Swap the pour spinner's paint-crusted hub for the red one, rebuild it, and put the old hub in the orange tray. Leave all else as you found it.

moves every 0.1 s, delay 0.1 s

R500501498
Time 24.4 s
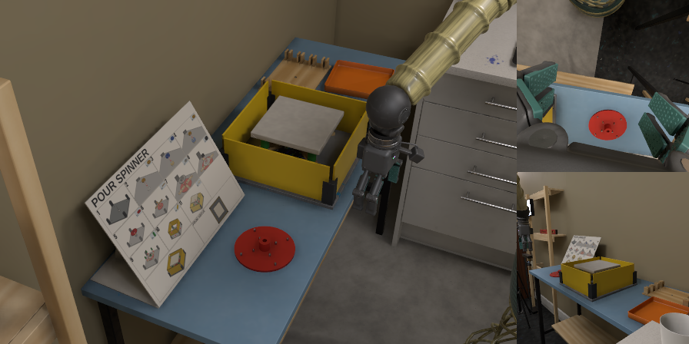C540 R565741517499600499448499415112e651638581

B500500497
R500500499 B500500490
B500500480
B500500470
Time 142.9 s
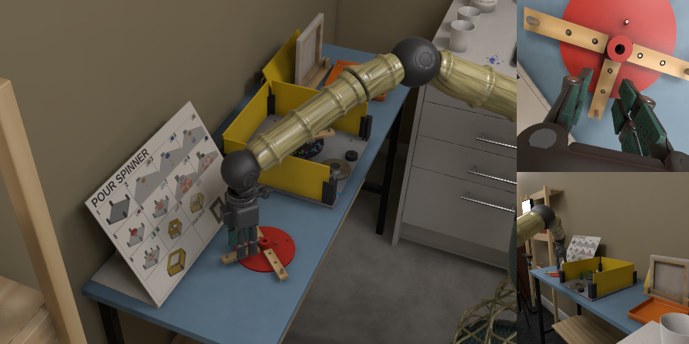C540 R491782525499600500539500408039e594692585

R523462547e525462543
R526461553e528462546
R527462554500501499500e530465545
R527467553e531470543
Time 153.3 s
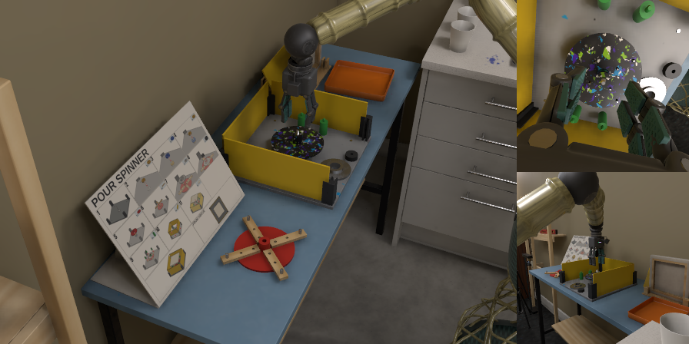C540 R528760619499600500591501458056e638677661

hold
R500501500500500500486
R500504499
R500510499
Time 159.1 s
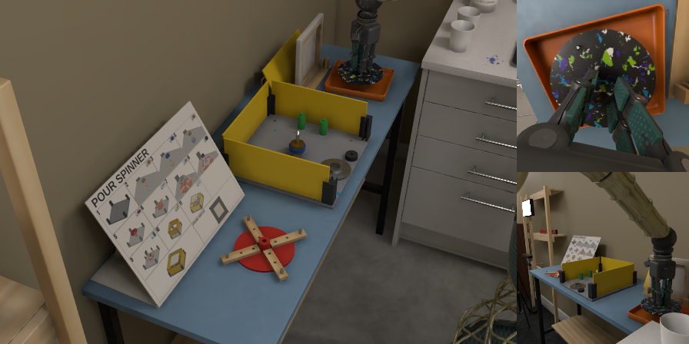C540 R586777716499600500436499577025e676657665

R499517500
R500519500e494509507
R500515499e496508506
R500509499500500500500e497505504
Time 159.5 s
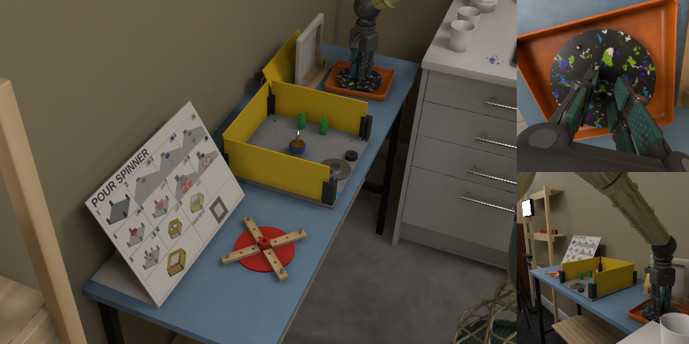C540 R586786716499600500436499577025e673660667

R500503499
hold
hold
hold
R500501499500500500519
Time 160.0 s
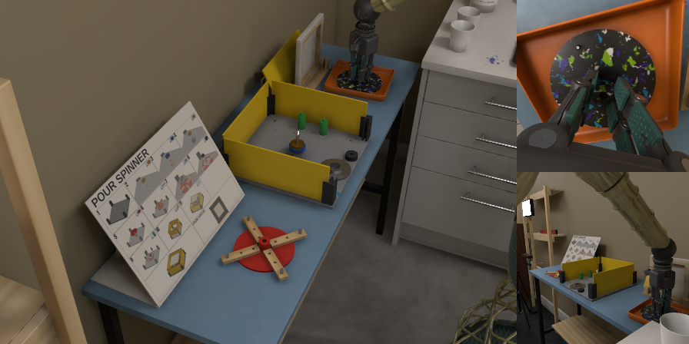C540 R586787716499600500436500577025e673661668

hold
hold
hold
hold
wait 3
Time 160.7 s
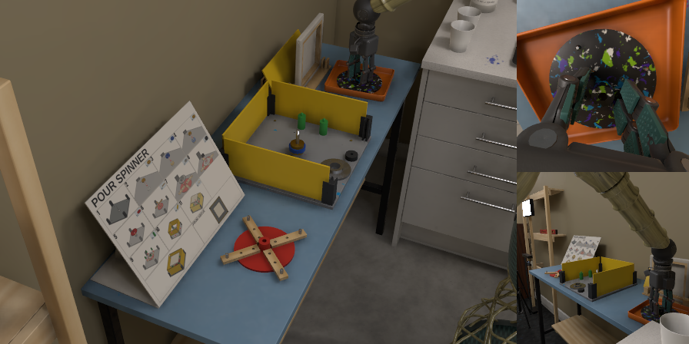C540 R586787716499600500436500577044e673661668

hold
hold
R500492500
R500484499
R499474497
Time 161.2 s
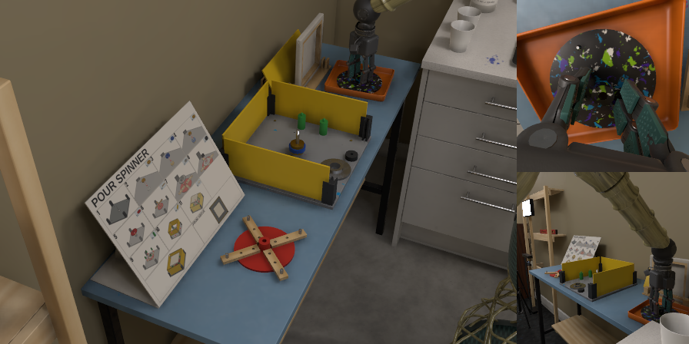C540 R586786716499600500436500577044e673660667

R498467494500497500500e511488492
R493463482500490500500e512487491
R487462469500483500500e510486488
R481462456500476499500e507486486
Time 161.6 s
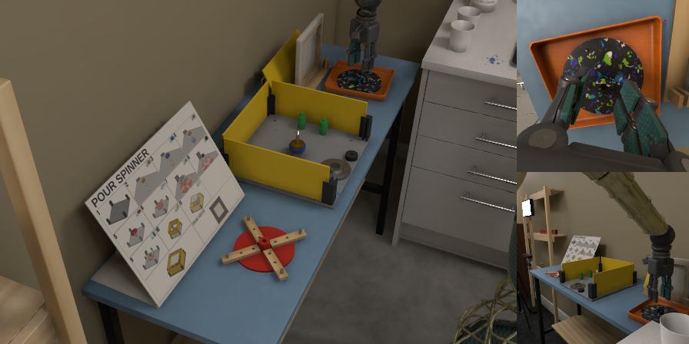C540 R584771711499600500428499570044e678654662

R478464448500472499500e505488487
R477471445500470500500e502490489
R477479445500470500500e498494492
R477489446500470500500e493498495
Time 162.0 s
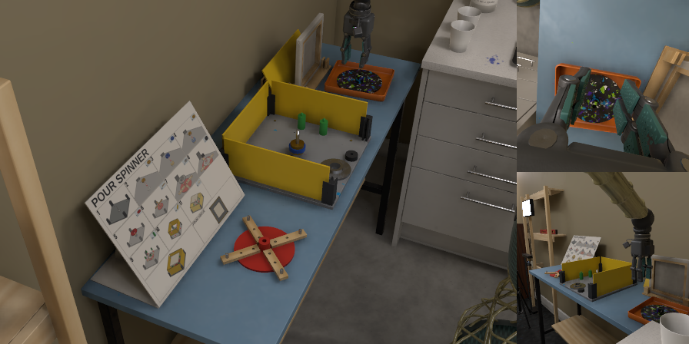C540 R576758692499600500408499540044e680650658

R477497447499471500500e489501496
R477500446499471500500e485503497
R477501446499470500500e483504497
R476500446499470500500e481505496
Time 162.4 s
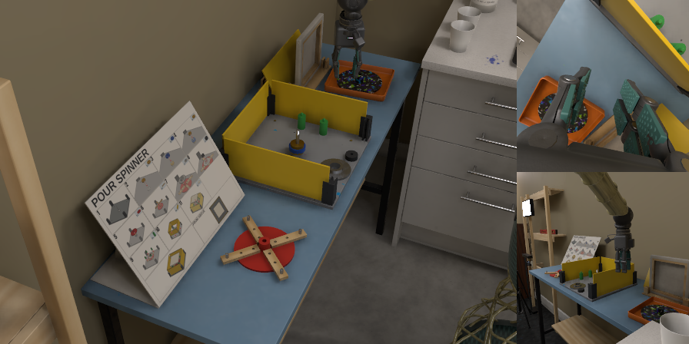C540 R565755668500600501400500496044e675649655

R476500446500470500512e479506496
R477500446500470500500e477506495
R477500446499471500500e476506494
R477500446499471500500e475507492
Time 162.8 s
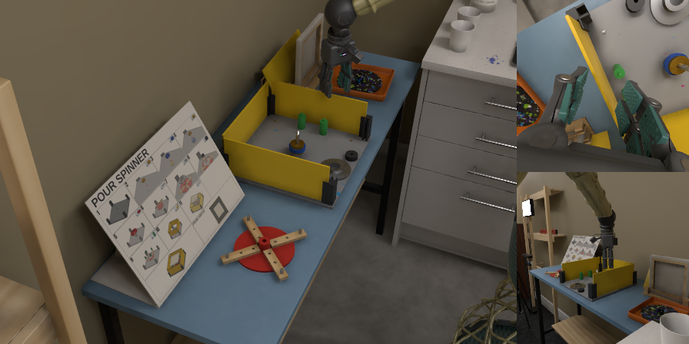C540 R554755642500600501415500448056e663652652

R477501446499470500500e473508491
R476500447499471500500e472509490
R476500447499471501500e471510489
R477501446499470500500e470511488
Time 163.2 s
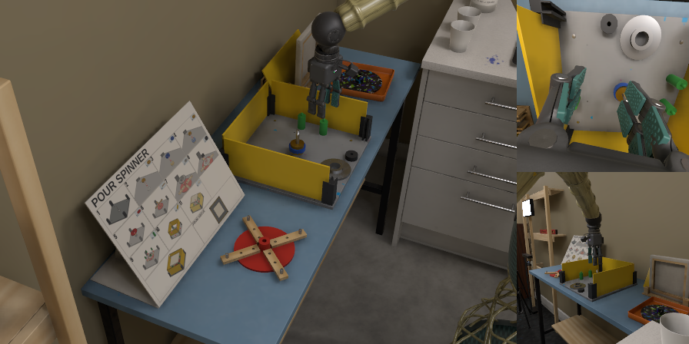C540 R543755619500600500446500416056e650655647

R477500446500470500500e469511485
R477500447500471501500e469512484
R478500446499471501500e469513482
R478500446499471500500e468514480
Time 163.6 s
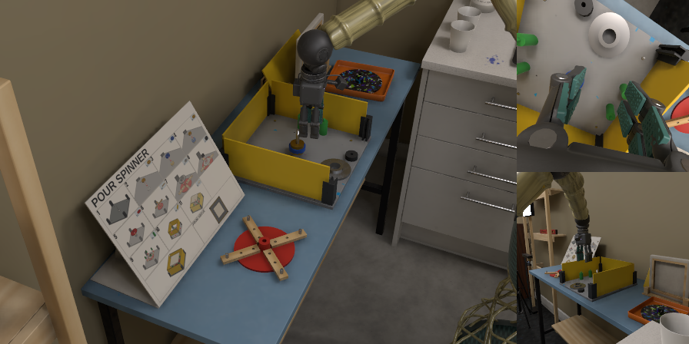C540 R534755599500600501482501402056e640659641

R476500447500470500500e467516478
R476501446500470500500e467517476
R477502446499471500500e468518475
R478504447499471501500e468519474
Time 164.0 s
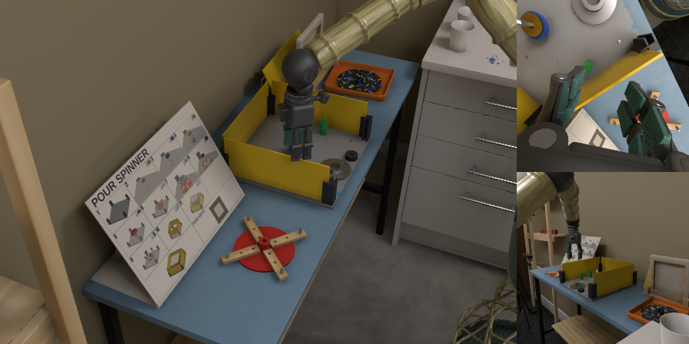C540 R523755572500600501533500405056e622668628

R477509447499471501500e468522472
R477518446500470500500e466527469
R477526447500470500500e466530467
R478529447500471501500e467532465
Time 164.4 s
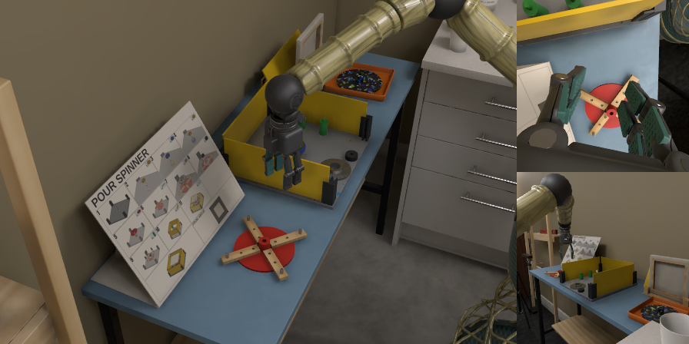C540 R513760549500600500570500429056e607679615

R479528450500473501500e470533465
R483522461499479501500
R488516473499485501500
R494507488500492501500
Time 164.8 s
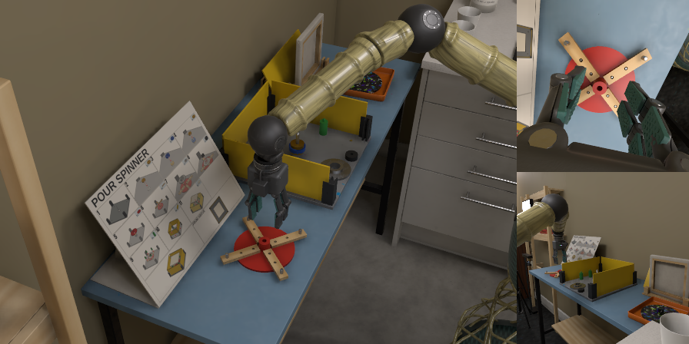C540 R505770531500600500590500457056e598689604

R499502496
R500500500
hold
hold
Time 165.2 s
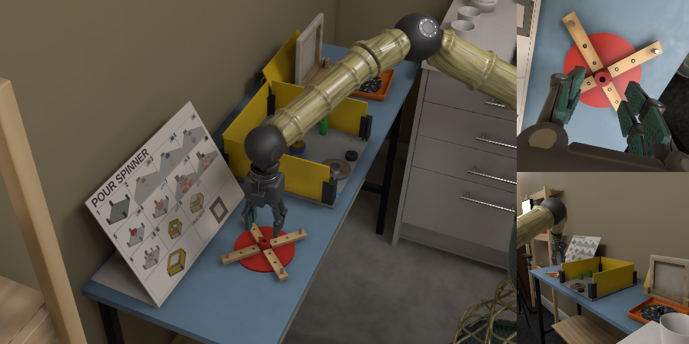C540 R504772528500600500593501463056e596691601

hold
hold
R500500501
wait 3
R500505499500500500486
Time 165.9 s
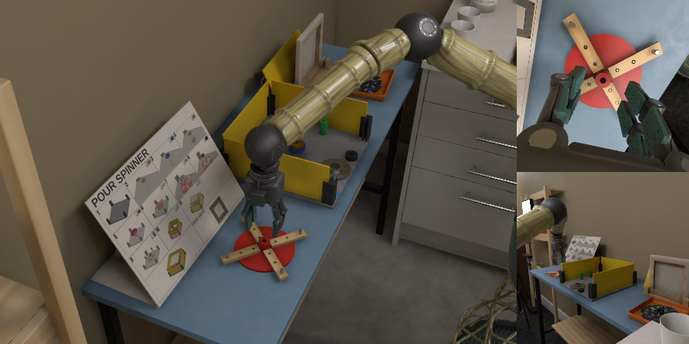C540 R503772528499600500593501463056e596691601

R500511499
R500519499
R500524499
R500524500e495512503
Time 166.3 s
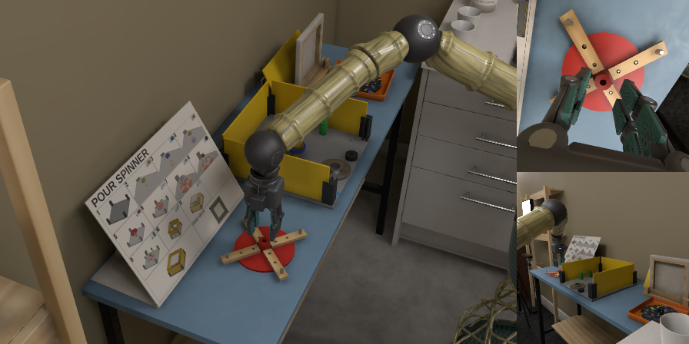C540 R503777528499600500593501463042e595693601

R500521500
R501515500
R501508500
R500502500
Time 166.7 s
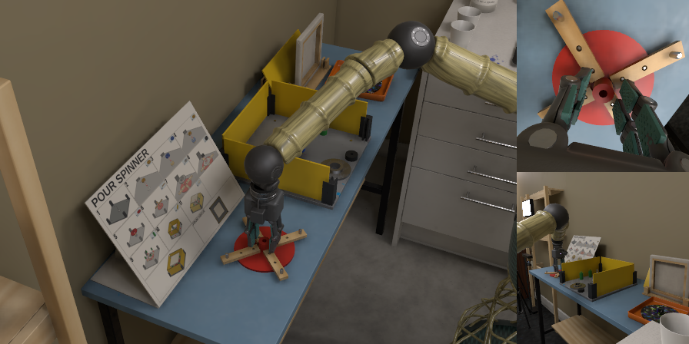C540 R503786528500600500593500463042e593697601

hold
R500500500500500500460
R500500499500500500460
R500500500500500500460
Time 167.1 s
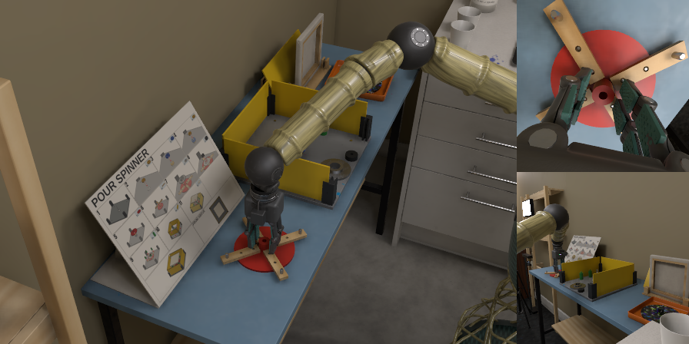C540 R503787528499600500593501463040e593697601

R500500500
hold
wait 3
R500492500
R500483500
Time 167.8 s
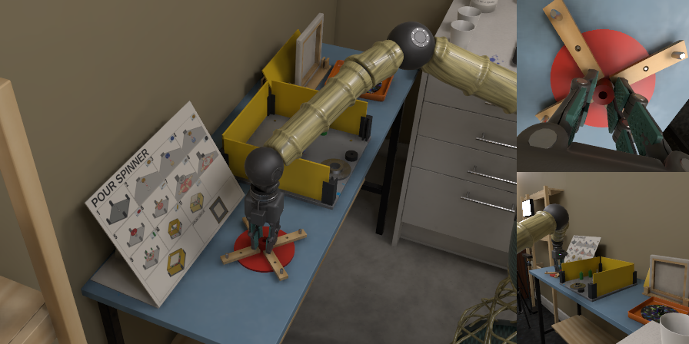C540 R503787528499600500593501463025e593697601

R501471500
R502462502e508486503
R504457512
R506456525500501500500
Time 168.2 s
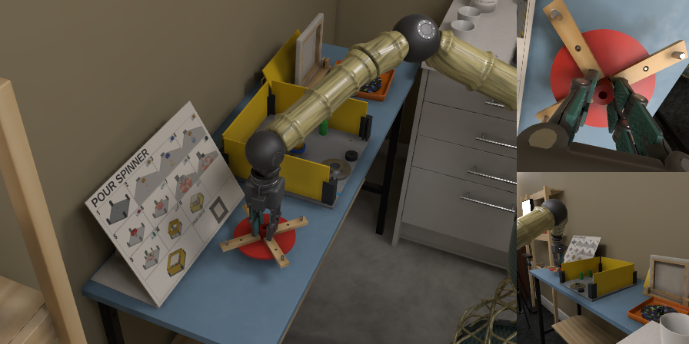C540 R504774529499600500593501463025e596692601

R510457538
R514458549500501500500e523478539
R515465554e524483544
R515475555500501499500
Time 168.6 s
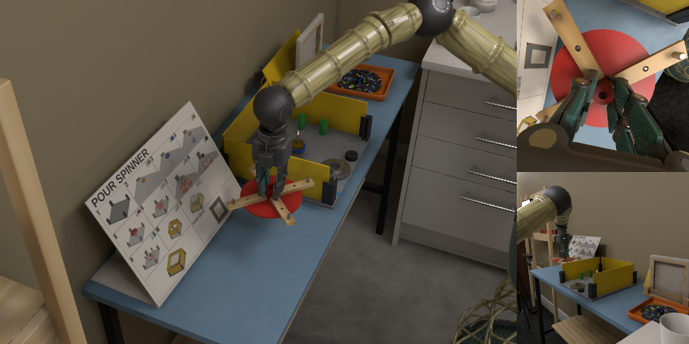C540 R509756547498600500592502462025e604682613

R514486554500501499500
R514495554500502499500e522496540
R515499556e523499541
R515499555e524499538
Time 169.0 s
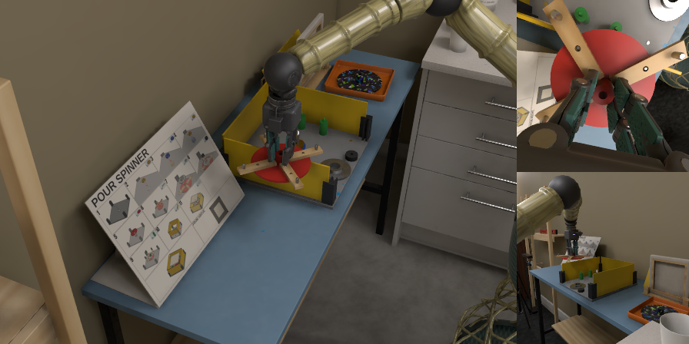C540 R516751573499600500592500460025e618678636

R515498554500501500500e524500536
R514499553e524501534
R514501554501502499500e524502533
R514503554e524504532
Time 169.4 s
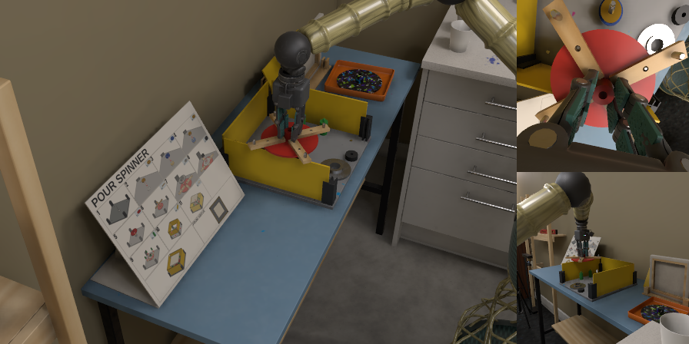C540 R522751594499600499591501459025e626678648

R515510551500501500500e523507531
R513518546500501500500e520510528
R509520534e513510521
R505517520
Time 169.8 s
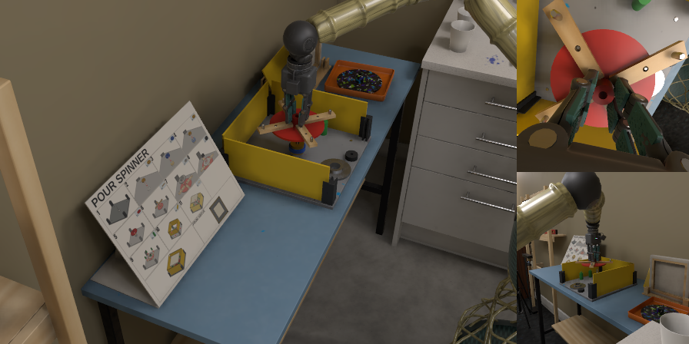C540 R528758617499600499590500457025e637682664

R502509508
R501502501
hold
hold
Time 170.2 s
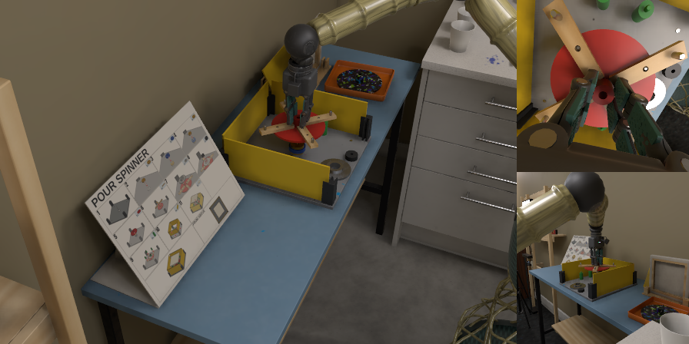C540 R529760619500600500590500457025e638683665

R500502500
R500505500
R500508499
R501509499500501501500
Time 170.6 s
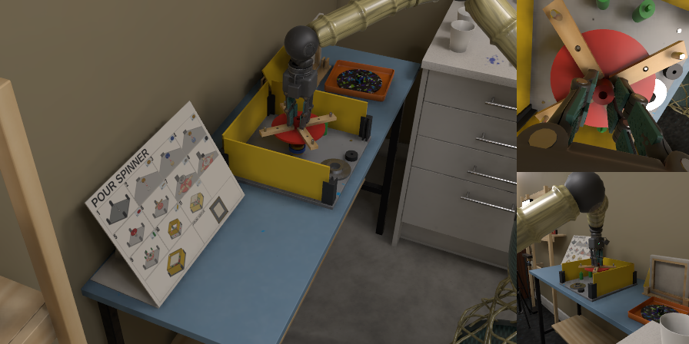C540 R529762619500600500590500457025e638683665

R501507499
R500503500500500500500
hold
R500500499
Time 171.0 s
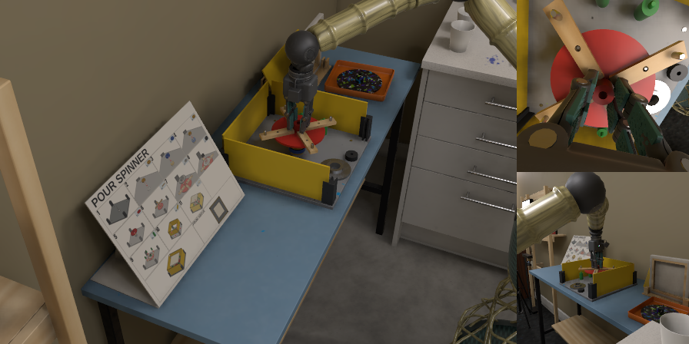C540 R529765619499600500590501456025e637684665

hold
hold
R500504500
R500511500
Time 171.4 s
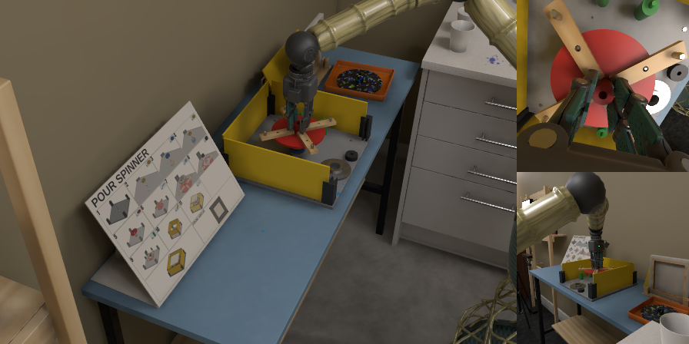C540 R529765619499600500590501456025e637684665

R500518499e496510504
R500521500
R500516500
R501508499
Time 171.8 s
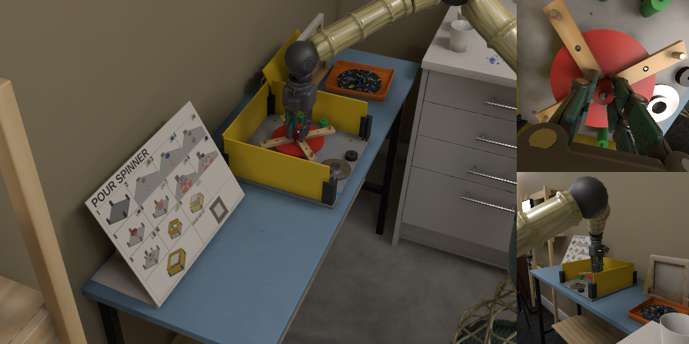C540 R529773619499600500590501457025e636687667

R501502499
R500500500
hold
hold
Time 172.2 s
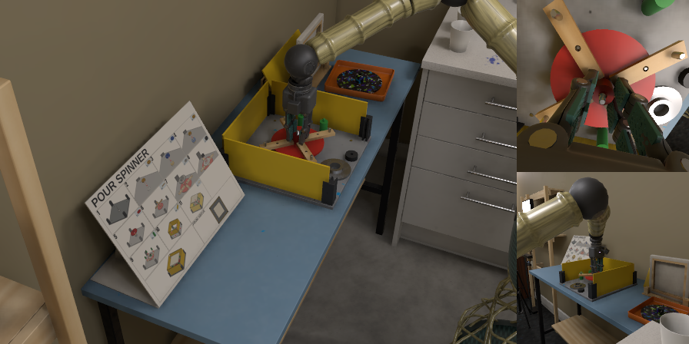C540 R529775619499600500590501456025e635688667

R500500500500500500519
hold
hold
hold
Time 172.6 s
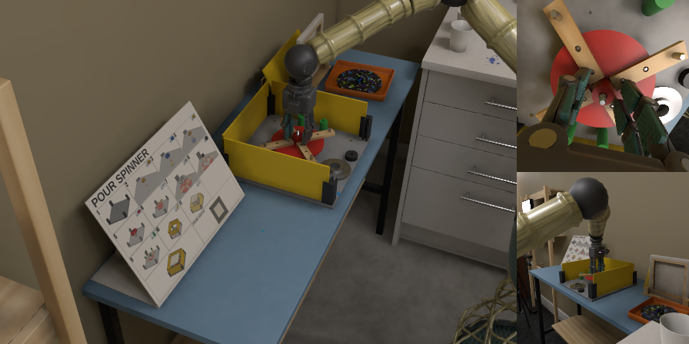C540 R529775619499600500590501456044e635688667

hold
hold
R501493499
R501485499
R502477498500497500500
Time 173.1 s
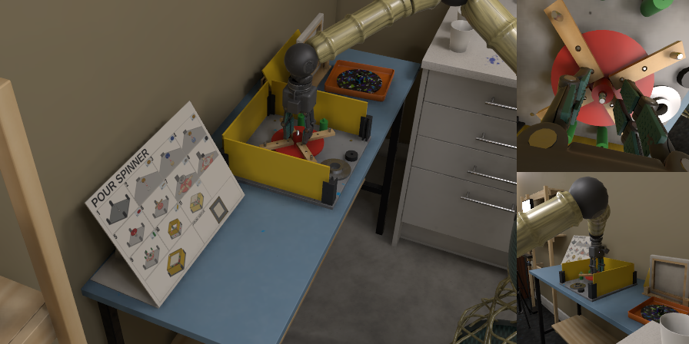C540 R529772619499600500590501456044e636687666

R504474497500493500500
R509481493500484500500e508497504
R515491488500474500500e507504509
R519498486500466500500e507507510
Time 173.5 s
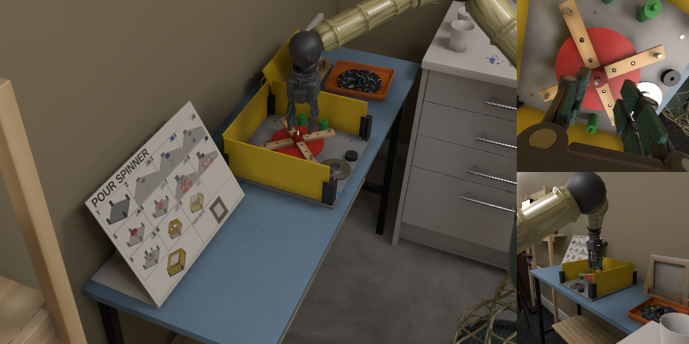C540 R532764617499600500596501473044e638684667

R521500484500462500528e507506510
R522500483500461500500e506507510
R522500483500461499500e505508510
R521503483500461499500e504510509
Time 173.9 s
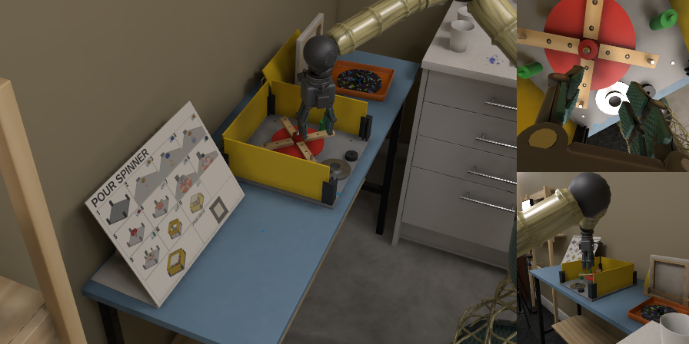C540 R541764610499600500596501529071e642687671

R521506483500461500500e504511509
R521513483500462500500e502513509
R521519485500463499500e500515509
R516519488500471499500e498513507
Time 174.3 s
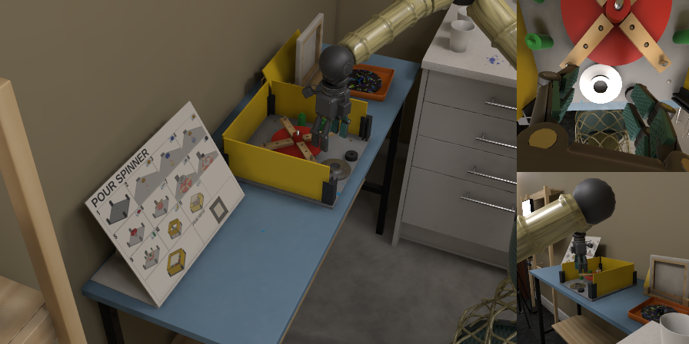C540 R550768603499600500564500577072e644692675

R510513491500481500500e499509505
R506507495500490500500
hold
hold
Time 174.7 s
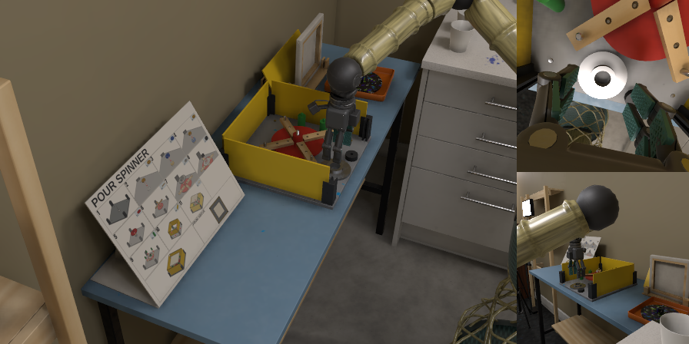C540 R554773600499600501542500591072e643696678

hold
R499507499500500500488
R499516499
R499525500
R500528500
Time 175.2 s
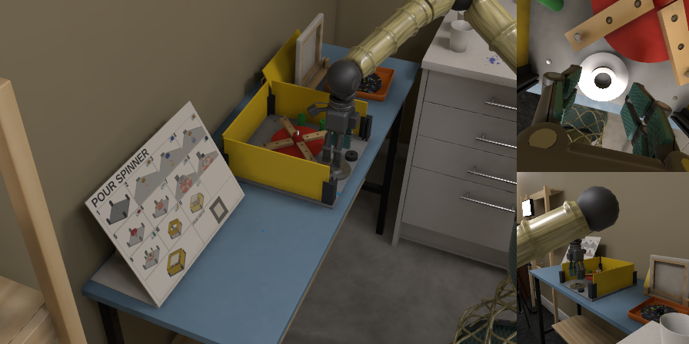C540 R554776600499600500542500591059e642697678

R500523499e494512502
R500514499
R500506500
hold
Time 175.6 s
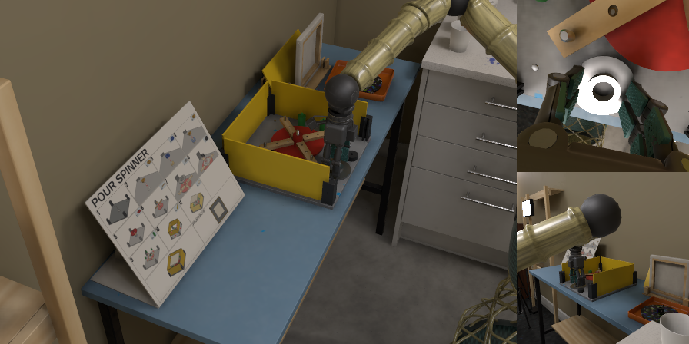C540 R554786600499600500543500590060e640701678

hold
R500500499500500500460
R500500499500500499460
R500500500500500499460
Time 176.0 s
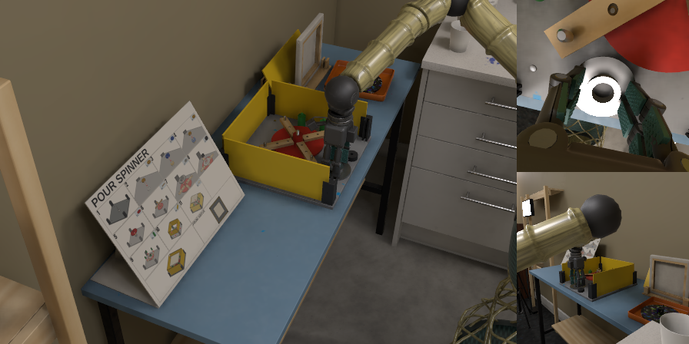C540 R554786600499600500543500590048e640701678

R500500500500500500460
R500500500500500501490
R500500499500500500490
R500500499500500500490
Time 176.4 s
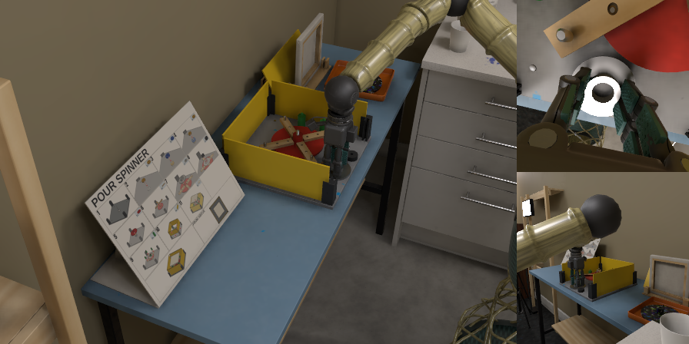C540 R554786600500600500543500591043e640701678

hold
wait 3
R500493500
R500484500
R500471500e506490499
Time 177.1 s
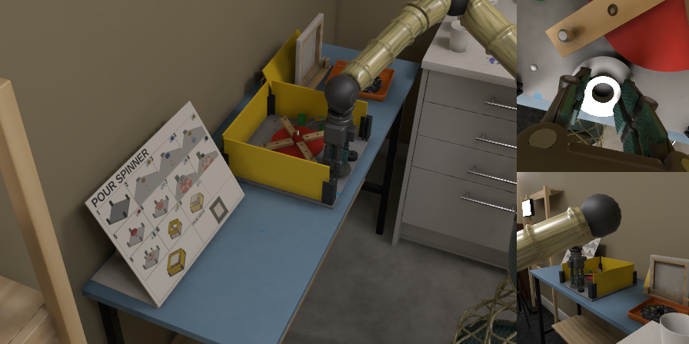C540 R554785600500600500542500591043e640701678

R500462499e507487498
R498458501e508485497
R495461503e506486496
R485469511e501491496
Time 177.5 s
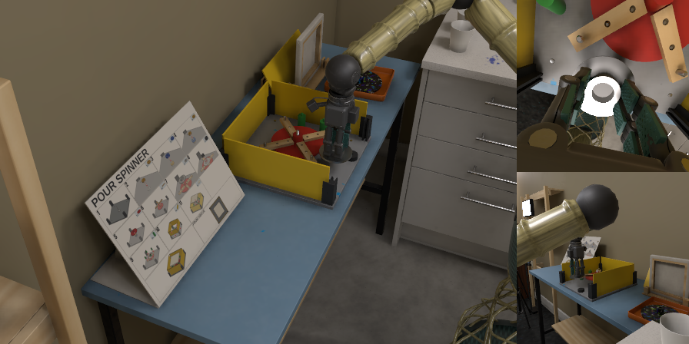C540 R553767600499600500542500591043e644694677

R474478519e496497496
R464489526e490504495
R460497529e486508494
R462500528e486508494
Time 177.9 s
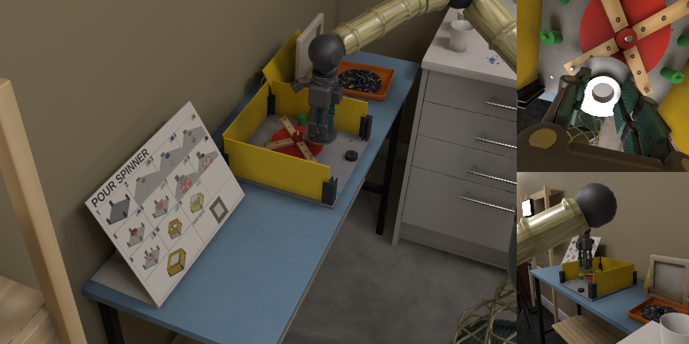C540 R539762611500600500542500591043e640695675

R468500524e487507494
R479500516
R488500508
R496499502
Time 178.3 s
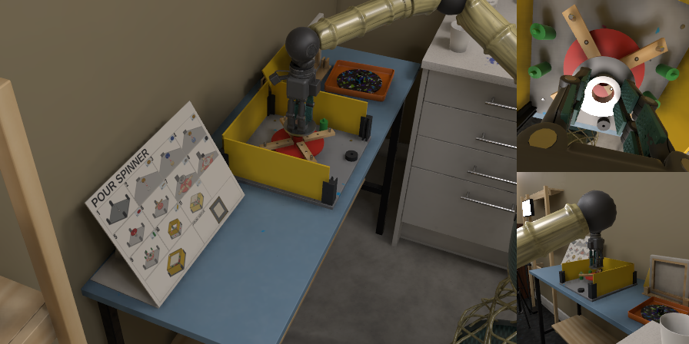C540 R529762619500600500543500590043e636697673

R499499500
hold
hold
R501504499
R501510498
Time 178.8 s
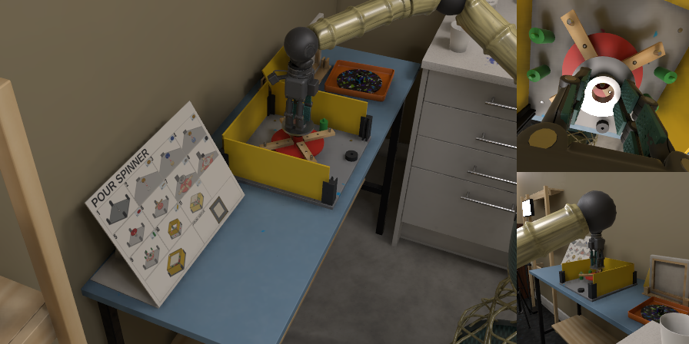C540 R528762619500600500543500590043e636697673

R500516499
R500519500
R501517499
R501512499e498509503
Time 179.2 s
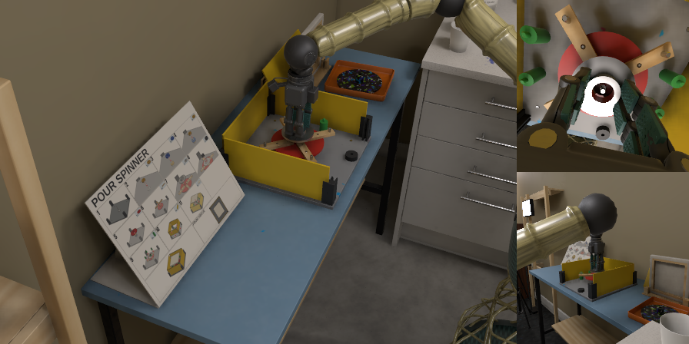C540 R528769619500600500543500591043e635699673

R500507499e499507503
R500504500
hold
hold
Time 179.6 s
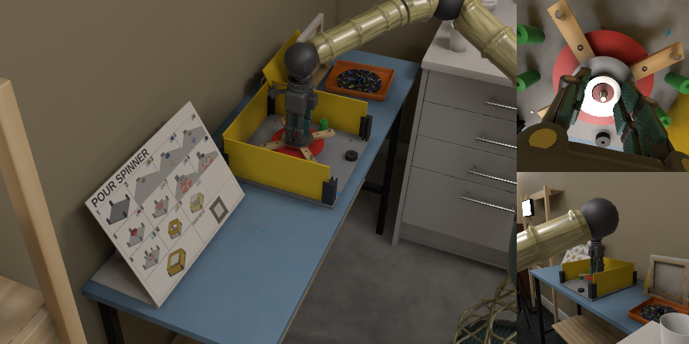C540 R529773619499600500542500591043e634702674

hold
R500501500500500500519
hold
hold
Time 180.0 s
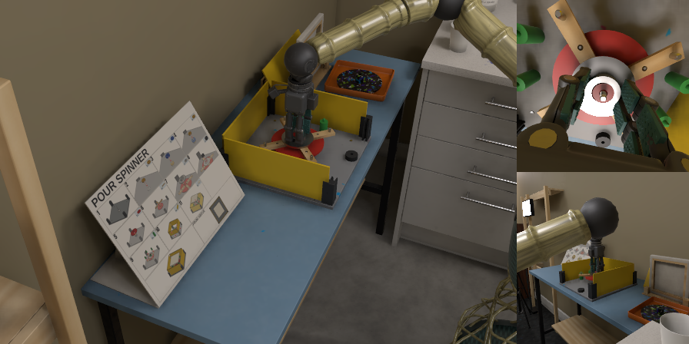C540 R529773619499600500542500591051e634702674

R500500499
hold
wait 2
R500494500
R502489500
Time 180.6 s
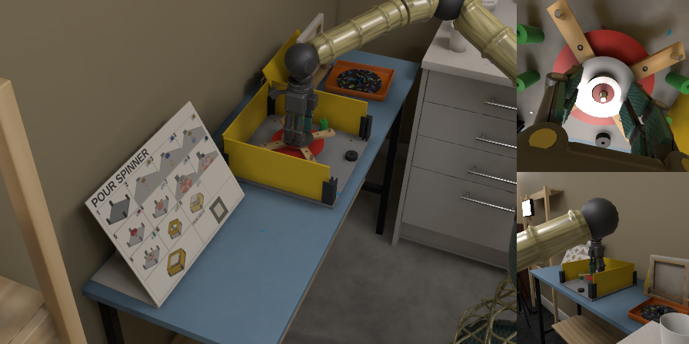C540 R529773619499600500542500591062e634702674

R508487498
R516490497500499500500
R531494496500498500500e522495514
R547498494500497500497e530497520
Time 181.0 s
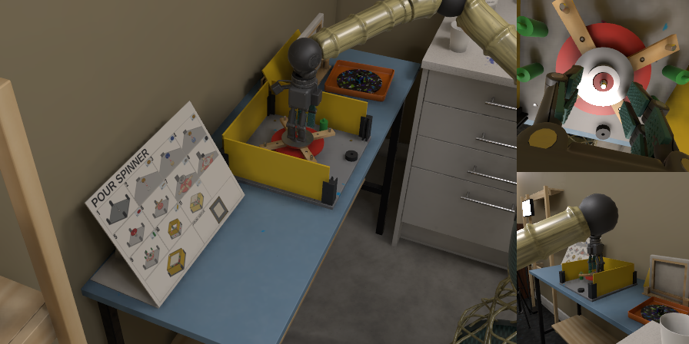C540 R532769618499600500542500591062e637699675

R556499493500497500497e536497522
R557501492500496499500e536497521
R552510492e530501518
R543517493499497499500e524505515
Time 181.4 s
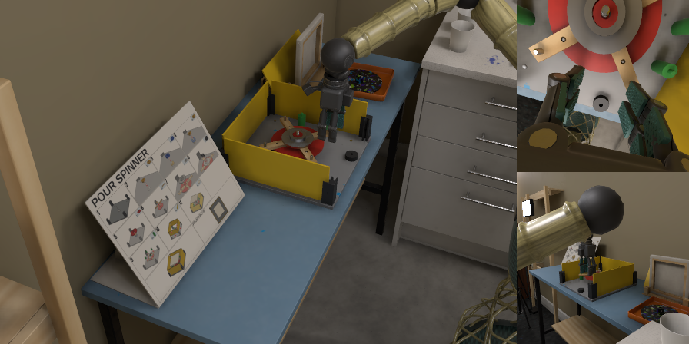C540 R554769615499600501538500593059e652698684

R527519496e513508510
R512516498e504507505
R503510498
hold
